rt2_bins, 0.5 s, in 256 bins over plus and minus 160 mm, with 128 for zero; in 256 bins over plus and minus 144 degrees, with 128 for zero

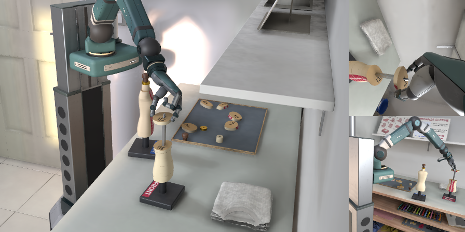R 722 -291 306, 19 -59 -78, 96 29 1, 37, tips 15 10 125, 15 81 126, 6 44 68. Base. Camera 1542 -1178 861, -60 68 -42, 74 67 3

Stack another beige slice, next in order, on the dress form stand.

0 128 128 91 128 128 128 195 128 128 128 128 128 128 128 128 128 128 128 128
